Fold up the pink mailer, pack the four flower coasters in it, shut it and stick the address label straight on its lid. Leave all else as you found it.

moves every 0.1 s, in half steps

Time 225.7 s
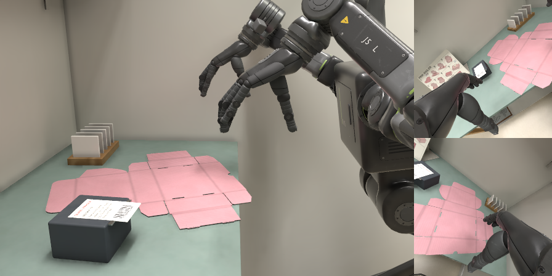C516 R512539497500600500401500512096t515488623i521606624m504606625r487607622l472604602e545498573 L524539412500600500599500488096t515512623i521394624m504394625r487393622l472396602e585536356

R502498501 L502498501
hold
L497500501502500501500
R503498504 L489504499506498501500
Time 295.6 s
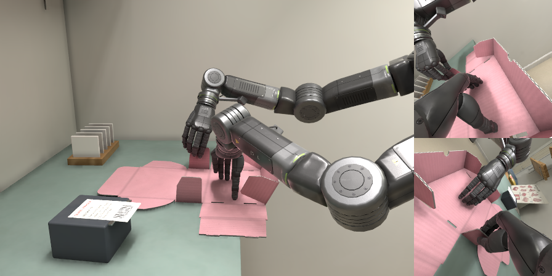C516 R493585511475597502493500400000t516542624i521554626m504555625r488548621l472551609e577552533 L516595473499600502503502400096t515509623i521395624m504393626r487393622l472396603e561562389

Lt500498501
Lm498500501
Ri498480490r500502501
hold
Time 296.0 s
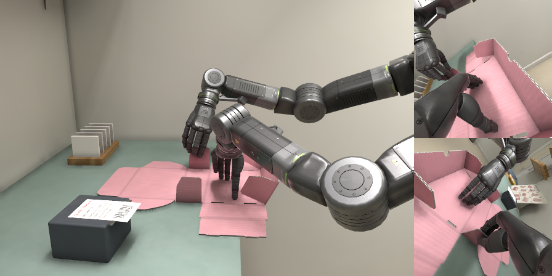C516 R493585511475597502493500400000t516542624i521554625m504555625r488548621l472551609e577553533 L516595473499600503503503400096t516509623i521395624m504394626r487393622l472396603e561562389

Lt500499500
Lm498500500
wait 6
Lm498500502
Rt500527486
hold
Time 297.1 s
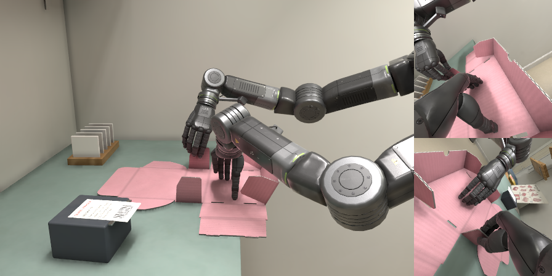C516 R493585511475597502493500400000t516542624i521554625m504555625r488548621l472551609e577553533 L516595473499600502503502400096t515510623i521395624m504394625r487393622l472396603e561562389

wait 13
Lm498499501
hold
R513496500501500503500
R531490500501500512500
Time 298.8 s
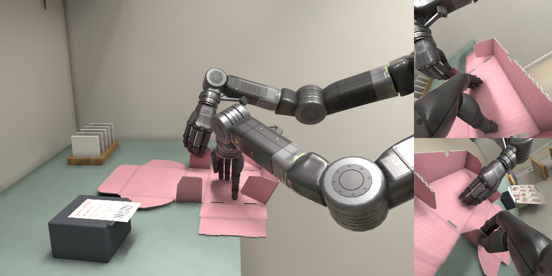C516 R494585511472596503493501400000t516542624i521554625m504555625r488547621l472551609e579554534 L516595473499600502503502400096t515510623i521395624m505393625r487393622l472396603e561562389

R547488499501500516500
R553490497500498518500 Lm496500501
R553496492500498518500
R552504490500500518500t499527487i498479490m501489494
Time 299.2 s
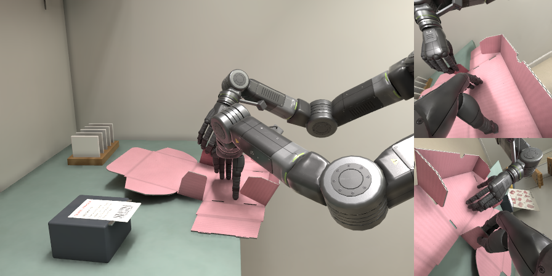C516 R503584511460592503493501400000t516543624i522555626m504554625r488546620l472551609e590567541 L517595474499600502502502400096t516511623i521395624m506389625r487393622l472396603e561562389

R551510492500500518500 Lt499497500m495506502
R549522491500498518500t499526487i498478489r499505502 Lm495507502
R547536490501496516500 Lm494509502
R545552491500496513500t503528485i499482492m500492496r500501500 Lm495510502
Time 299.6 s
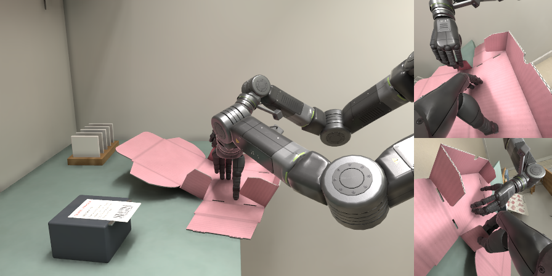C516 R510584511441581505492500400000t515543624i521555626m504554625r487546620l472551609e603576546 L517596474500600502502502400096t516511622i521395624m504388624r487393622l472396603e561562389

R534560485505504504500 Lt498497501m495511503
R497500501501500498500 L497500501500500500500m496512503
R496500505497494496500 Lm497513503
L496502498m499510501
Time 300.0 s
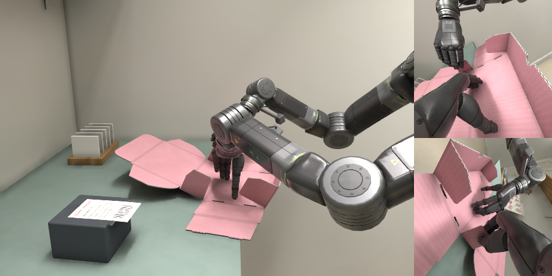C516 R510584511438578506491500400000t516544623i519556626m503556625r487548621l472551609e606578547 L517595474500600503501503400096t515510623i521395624m501395626r487393622l472396603e561563389

Rt503526487r501497499 Lt499498500
R507498495499500497500
R504500495 Lt500499500m500503501
R502500496 Lt500501500
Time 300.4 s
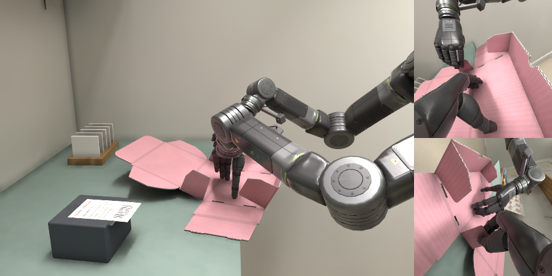C516 R511584511438579505491499400000t516544623i519556626m503555625r488547621l472551609e607578547 L517595474499600503501503400096t514508623i521395624m501398626r487393622l472396603e561562389

Rr500499499 Lt501503500m501501500
Lt501504500m501500500
Lm502499500
Lm502498500
Lt500501500m502498500
Lt500501500m502497500
Lm501497500
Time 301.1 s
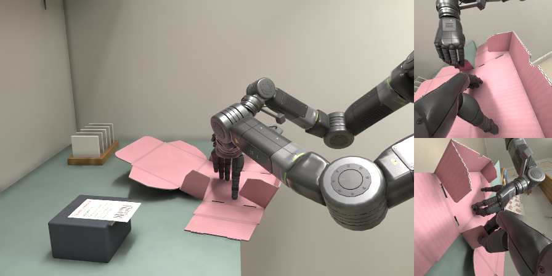C516 R511584511439579505491499400000t516544623i519556626m503555625r487547620l472551609e606578547 L516595474499600503502503400096t515512623i521395624m504397625r487393622l472396603e561562389

Lm501496500
hold
R490500497501498494500 Lm501496500
R472500498500498482500
R461500498499498475500 Lm501497500
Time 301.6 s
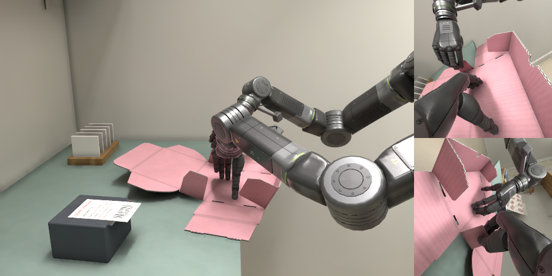C516 R509584511442581505492500400000t516544623i519556626m503555626r487547620l472551609e602575546 L517595474499600502502502400096t515513623i521395624m504394625r487393622l472396603e561562389

R456498499497500474500
R456498499497500474500
R459498498498498472500 Lt501499500m500501501
R458498499498498472500 Lm500503501
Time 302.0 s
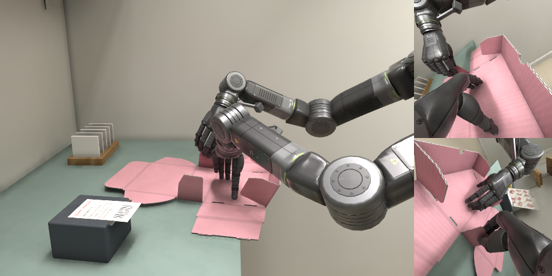C516 R499585511463593502493499400000t516544623i519556626m503556626r487547620l472551609e587564540 L516595474499600502502502400096t514513623i521395624m504390625r487393622l472396603e561562389

R458498499500500473500t502525487i501482492
R470498498501500480500t501513495i501492497m501496498 Lm501504501
Rt500501500i500501500m500500501 Lm501504501
R500498500500502500500t500499500m500501500r500502500l500501500 Lm501505501
